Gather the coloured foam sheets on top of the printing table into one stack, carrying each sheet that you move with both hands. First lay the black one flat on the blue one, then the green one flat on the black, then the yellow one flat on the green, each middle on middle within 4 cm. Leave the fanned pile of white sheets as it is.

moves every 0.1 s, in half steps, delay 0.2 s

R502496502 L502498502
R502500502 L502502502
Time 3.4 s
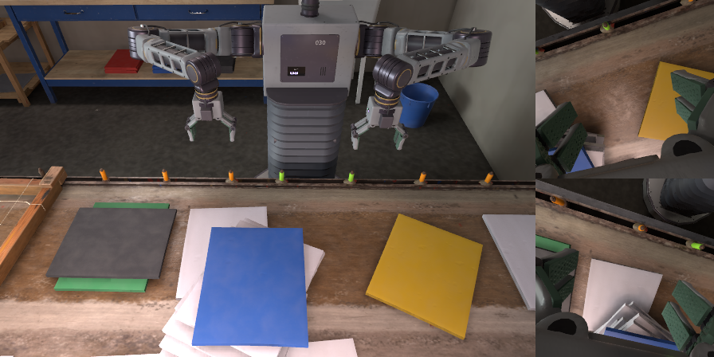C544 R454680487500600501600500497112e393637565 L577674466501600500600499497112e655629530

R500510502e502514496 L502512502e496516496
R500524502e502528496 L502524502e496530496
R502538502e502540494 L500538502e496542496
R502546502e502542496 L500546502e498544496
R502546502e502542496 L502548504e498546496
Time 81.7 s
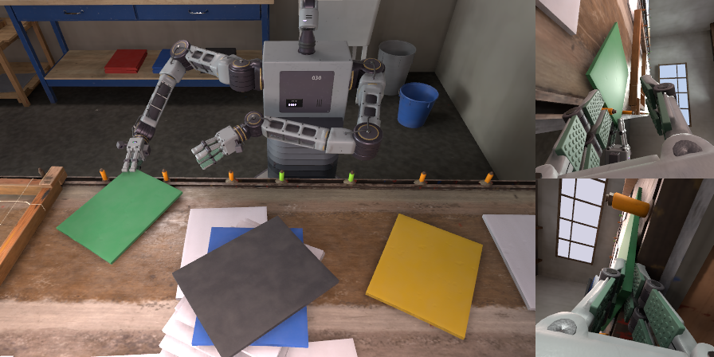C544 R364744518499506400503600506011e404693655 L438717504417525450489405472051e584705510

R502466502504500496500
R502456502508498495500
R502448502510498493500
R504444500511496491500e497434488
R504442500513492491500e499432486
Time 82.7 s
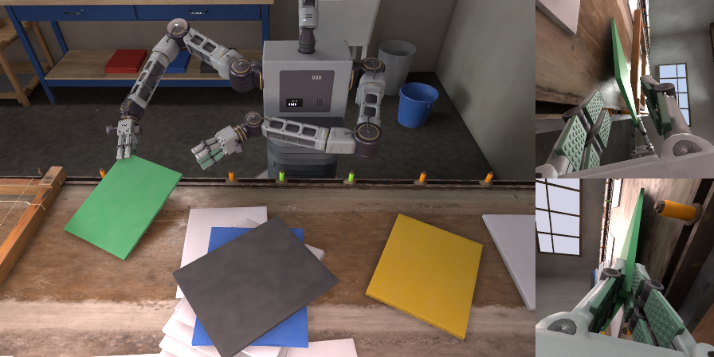C544 R365725517510524403512596525010e404666651 L438716504417525450489405472051e584705511

hold
hold
hold
Le498490498
Le494474496
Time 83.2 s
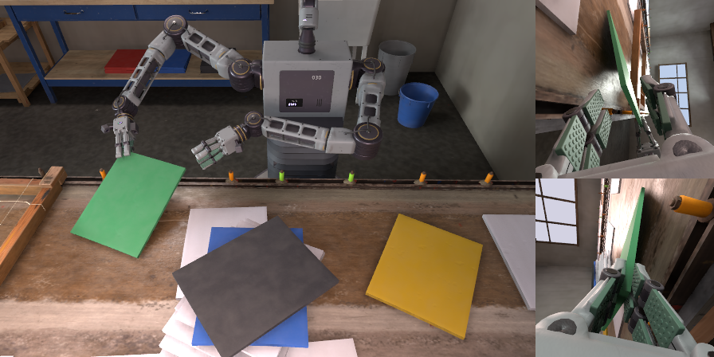C544 R365722516518526405511595528010e403663648 L438717504417525450489405472051e584705511

Le494458494
Le494450494
R502496502 Le492452497
Le490454499
Le492450499
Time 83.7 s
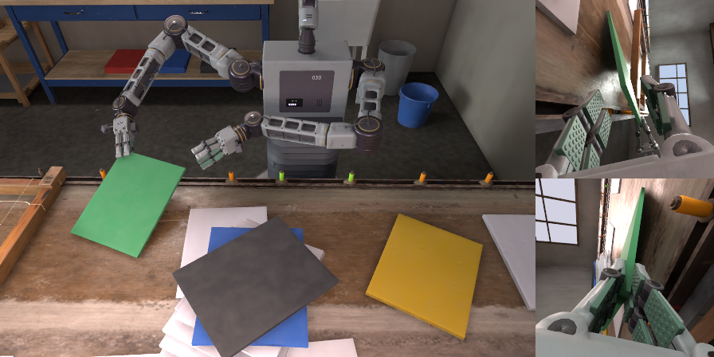C544 R365722516518526405511595528010e403663648 L438717504417524450489405472051e583697509

Le492462499
L502498502
hold
hold
hold
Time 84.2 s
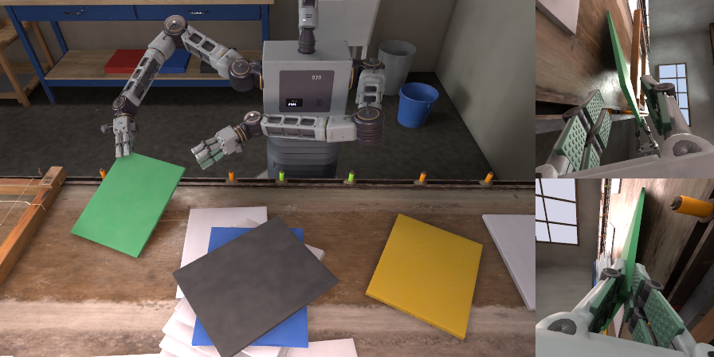C544 R365722516518526405511595528010e403663648 L438716504417525450489405472051e582688509

hold
L490500495500500500497
L473506488500502502494
R502496502500500500500 L456512479
L446514472500502500496
L446512472500502500500e447508516
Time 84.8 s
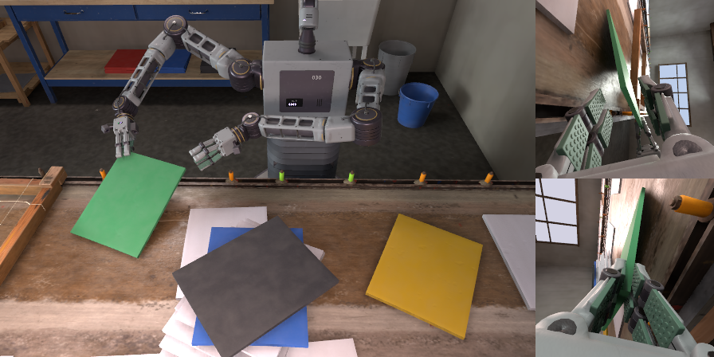C544 R365722516518526405511595528010e403663648 L435717502417524450489405472045e580689510

L454512475500502502493e455504515
L464508481e463508515
Re498500496 L473506486500500500488
L485500491
R502500502500500500500 L496504498
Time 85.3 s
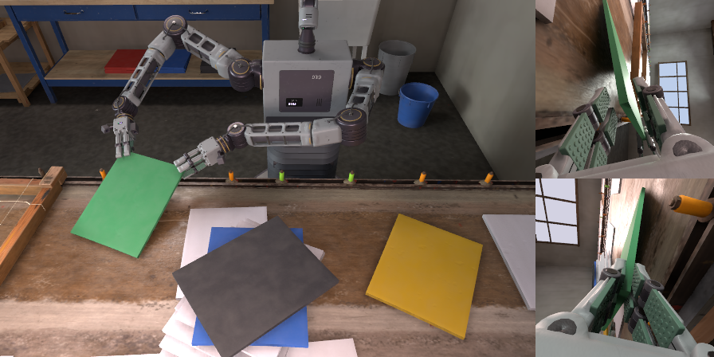C544 R365722516518525405511595528010e403662648 L421722495416524452489405472034e569691513

L500490498
hold
hold
L502498502500500500488
hold
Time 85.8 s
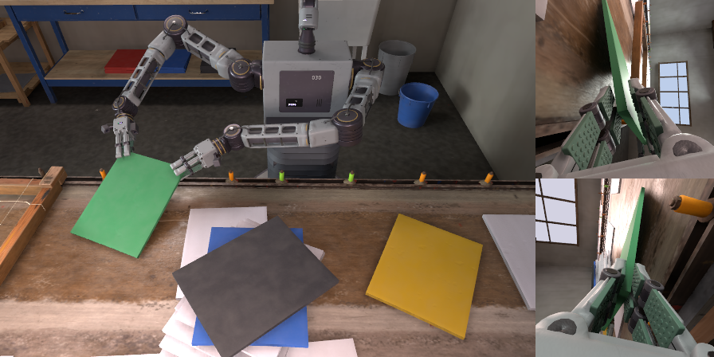C544 R365722516518526405511595528010e403663648 L419722493416524451489405472022e567692514

hold
L502496504
R502494502 L502496504500500500495
R502490504496500500500 L502492504496500502495
R502486506490500503500 L502486506490502505495
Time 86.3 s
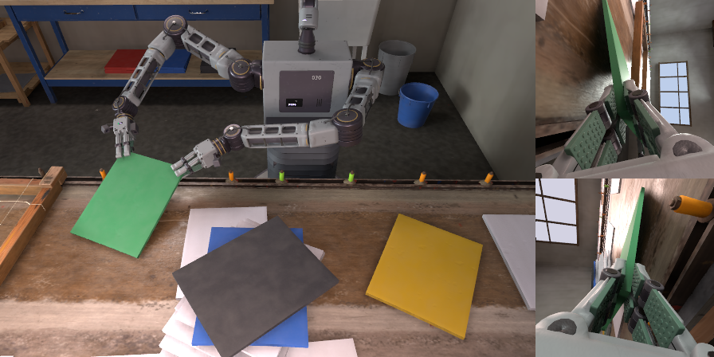C544 R365722516518526405511595528010e403663648 L419722493416524451489405472011e567692514

R505480510480498505500 L505478508481502507500
R505472510473496508500 L507472508473500510500
R510468499471494510500 L514468503469498512500e504520500
R517464487471494510500 L522464494469496512500
R527462464477490508500 L535462483475494510500
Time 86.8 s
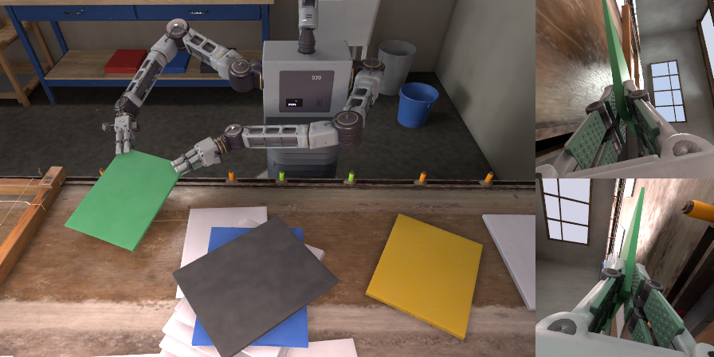C544 R365719517517515403506598516010e404669652 L419719495415514449493402483010e567695514

R536462445482488505500 L548462476482490505500
R541462431488488503500 L556460472488488503500
R544460424492488503500 L560460469492488501500e533480487
R544462418496490500500e464512443 L558464470496488500500e533478487
R546466414498492500500e465516436 L558468470496488500500e535478489
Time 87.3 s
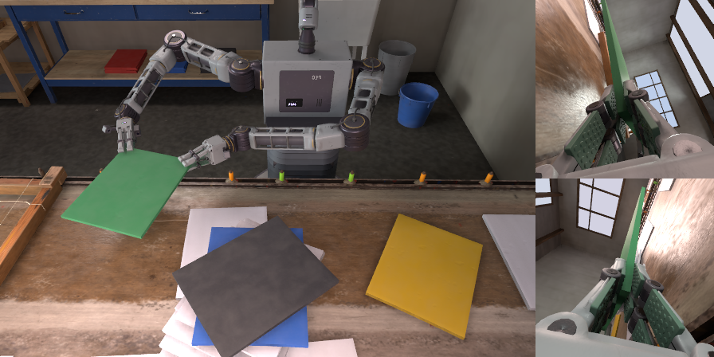C544 R372711508525498403500600498010e399679648 L427711490420498441500400502010e574696512

R547476410498492500500 L558478468498488500500
R551480408498492500500 L558482466498488498500
R551490408500492500500 L556490466498488498500
R551494406500492500500 L554494466498488498500
R553496404500492500500 L551498464498490498500e528496496
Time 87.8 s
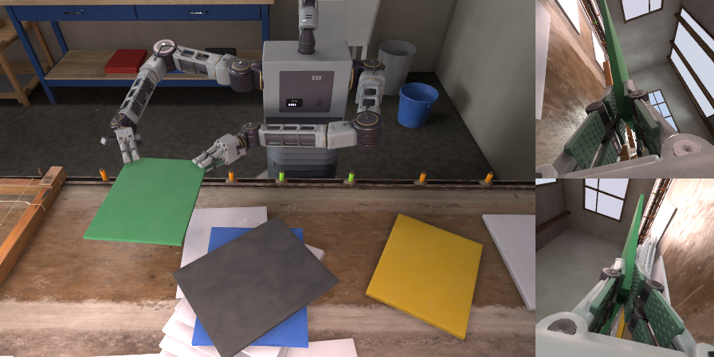C544 R385704486539495408500600495010e390682630 L443704480430496428501400504010e583692509

R553494404500492500500e483522403 L551498464498490498500e530492496
R555494404500492500500 L549496462500490498500e526494496
R555498406500494500500 L547502462500490498500e524498496
R555490404498494500500e500520398 L545494461498490498500
R555496406500494500500 L545498461500490498500
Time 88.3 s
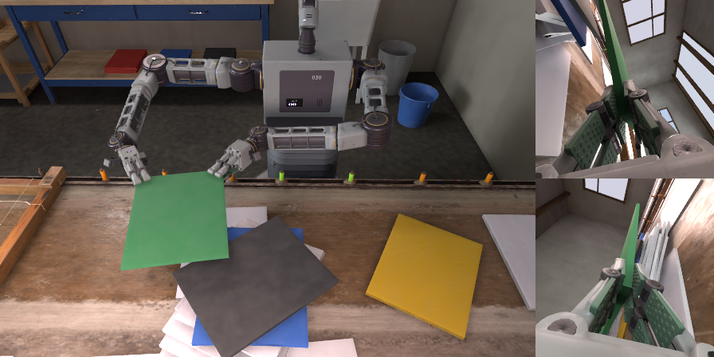C544 R399704461552495414501600495010e384687606 L457703468443496418500400505010e590692508

R557490405500494498500 L545492457500490498500
R557498405500494500500 L543500459500490498500
R557496405500494500500 L539498459500490498500
R557496405500494500500 L539498457500492498500
R556496412500496500500 L537500459500492498500
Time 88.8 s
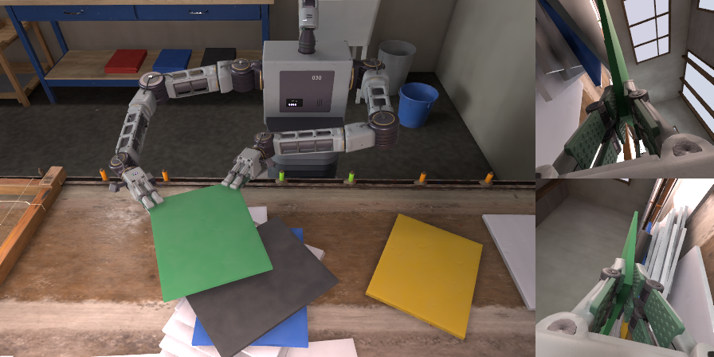C544 R415704434563495422502600495010e387692579 L470703453457497410499400505010e595690507

R554498416500496500500 L535502463500492498500
R550500424500498500500 L532502468500494498500
R543502431502500500500e552502420 L526504470500496498500
R540502439502500500500 L522504474500496500500
R534502445500500500500 L520506478500498500500
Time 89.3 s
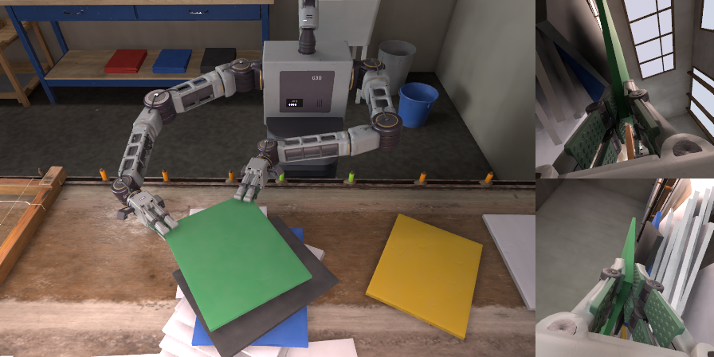C544 R429704412571495430503600496010e398695553 L480704440469497405498400504010e598692507

R527504458 L515504487500500498500
R516502473502504498500 L508502495500502498500
R507498487 L500500504
L499498508
R500496498
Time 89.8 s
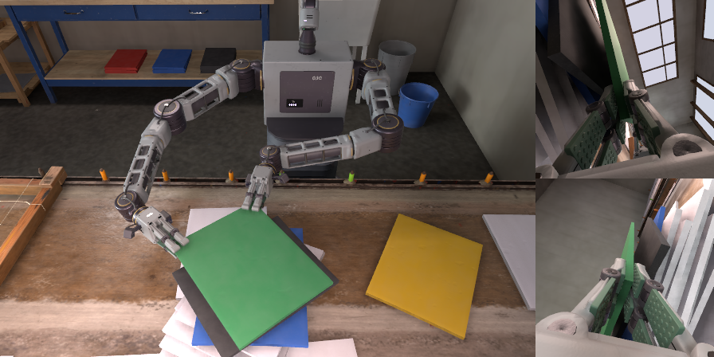C544 R437706400574495433503600496010e409696538 L485705433474497403498400504010e598693507

hold
R500498498500506500500 L499500508
R502504498 L501506508
R504510498502506500500 L505512508502504500500e504500500
R506516498 L507516508
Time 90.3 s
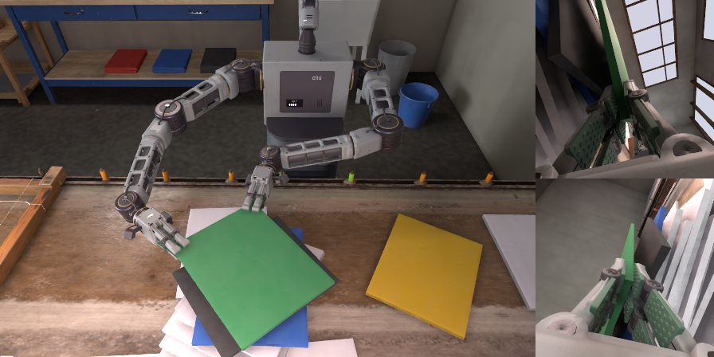C544 R438706399574496433503600496010e410696538 L485705433475497403498400504010e598693507

R506518498502506502500 L505520508502504500500
R502516498 L503518510502504500500
R500514498502504502504 L501514510502504500504
L499508508
R498502498502506500510 L499502508500504498510
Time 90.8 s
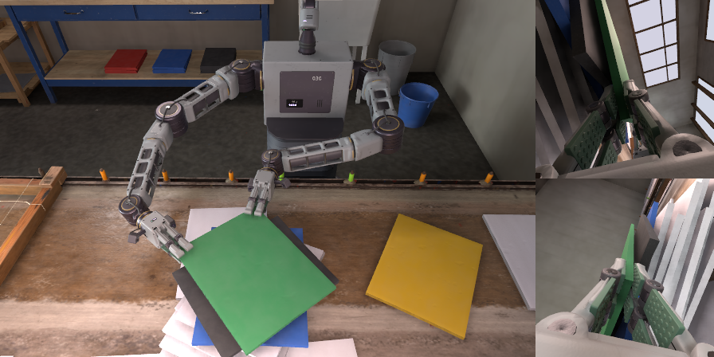C544 R439710399574497433501600498010e410697537 L487710433475498403499400502010e599695507

R498500500502506500504 L499500508500504498504
R502500504502502500507 L502498504500504500507
R500500504 L502498502500502500500
hold
hold
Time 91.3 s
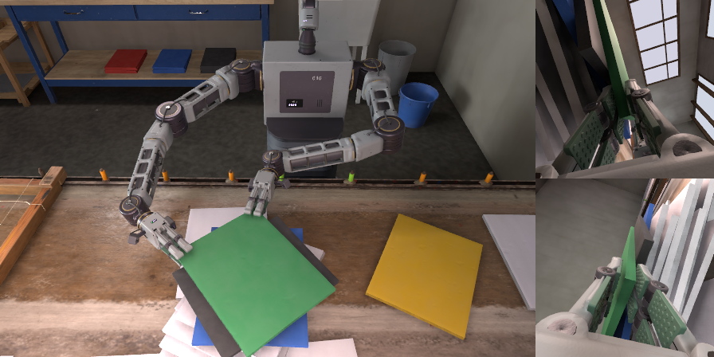C544 R439712399573498432501600499024e410697538 L486711434472499404499400502019e600695507

R500496504500500500504 L502496504500500500504
R495496510 L505496514
R485498519 L510496525
R470496532 L513498543
R461496541 L516496555e518500501
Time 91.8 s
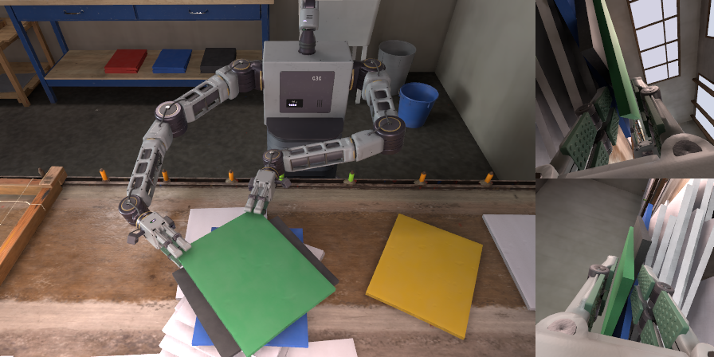C544 R438712400573499432501600499030e409697538 L487711435473499404499400502030e600695507

R459494543 L516496555e518498501
R467494537 L516496547e514500501
R484496521 L510498527e502500500
L505498510e500500500
hold
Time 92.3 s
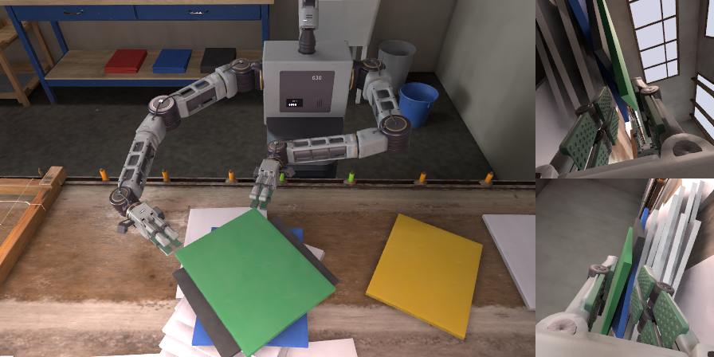C544 R428712408573499432501600499030e402697547 L490711447472499404499400502030e606695508

hold
L502496502
hold
hold
R502494504 L500496502
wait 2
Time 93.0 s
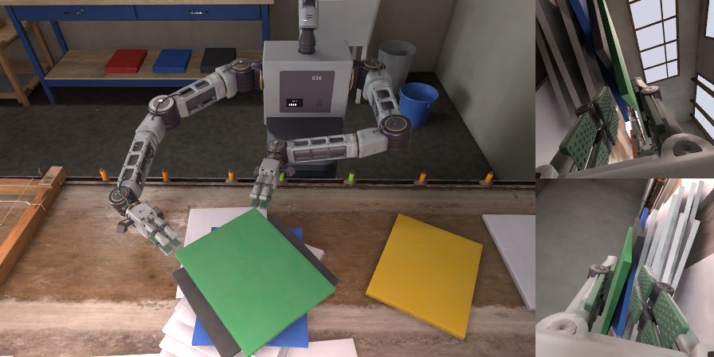C544 R428712409573499432501600499030e401697547 L490711448473499404499400502030e606695508

hold
R502492502 L502492502
R502480502e507486491 L502482502e496486500
R502464502e507466491 L502466502e496468500
R502448504e506456494 L502448502e498456500
R502446504e506458496 L502446504e498458500
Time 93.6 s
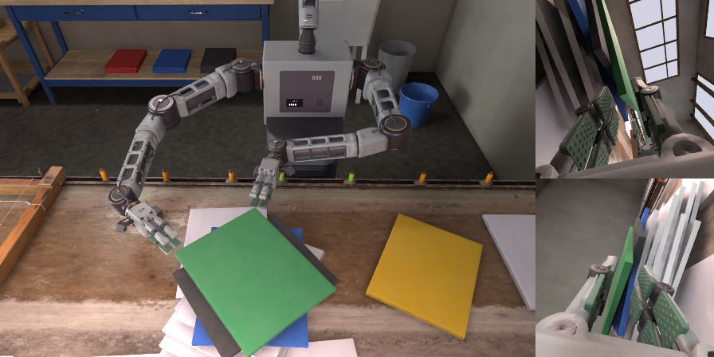C544 R428711409573499432501600499030e401696547 L490710448473499404499400501030e605694508

R502448502e506458494 L502448502e498460500
R504462502e507470491 L502462502e498470500
R504468504e507474491 L502470502e498474500
R502460502e507466491 L502460502e496464500
R502456502e507464491 L502458502e496462500
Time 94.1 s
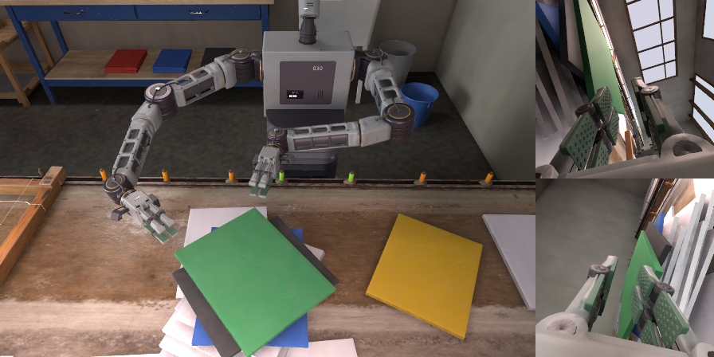C544 R428698409573499432501600499030e401684548 L490698448473499404499400502030e606683507

R502462504e507468491 L502462504e496468500
R502462504e507468491 L502462502e496468500
R502466502e507468491 L502466502e494466502
R502478502e509478489 L502480502e496476500
hold
